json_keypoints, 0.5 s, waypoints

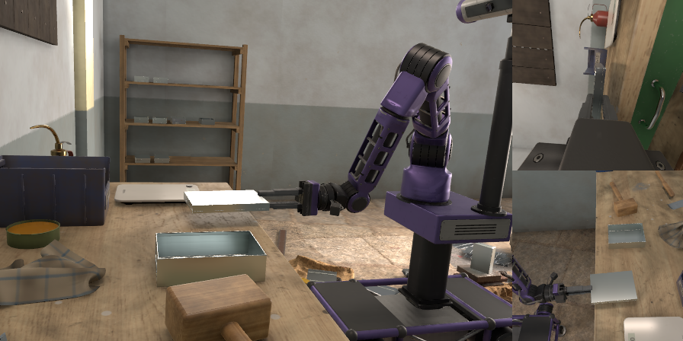R 561 149 45, 100 7 -1, -1 0 -100, 17. Camera 838 1155 317, -24 -95 -19, -97 24 6
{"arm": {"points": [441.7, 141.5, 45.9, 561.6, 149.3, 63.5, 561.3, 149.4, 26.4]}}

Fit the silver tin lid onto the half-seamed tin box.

{"arm": {"points": [470.6, 216.8, 70.3, 590.3, 222.6, 81.7, 590.6, 222.2, 61.7]}}
